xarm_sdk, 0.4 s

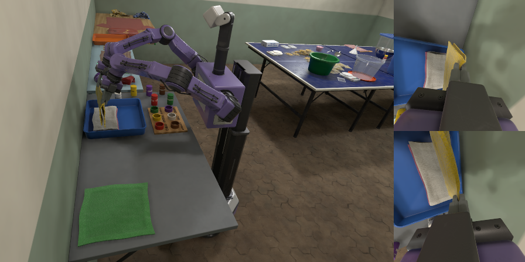R 665 -171 1011, 42 7 -91, 89 15 43, 4. L 633 25 1011, 42 7 -91, 89 15 42, 4. Base. Camera 522 1167 1632, -27 -78 -57, -96 25 11
right.set_servo_cartesian([665.3, -171.4, 1010.6, 154.8, -0.3, 99.5])
right.set_gripper_position(39)
left.set_servo_cartesian([633.0, 24.6, 1010.8, 155.1, 0.0, 99.6])
left.set_gripper_position(39)
base.move(0.0, 0.0, 0.0)

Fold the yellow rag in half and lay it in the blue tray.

right.set_servo_cartesian([665.7, -169.6, 1011.1, 155.0, -0.1, 99.4])
right.set_gripper_position(4)
left.set_servo_cartesian([633.5, 26.6, 1010.5, 155.0, 0.0, 99.4])
left.set_gripper_position(8)
base.move(0.0, 0.0, -6.7)
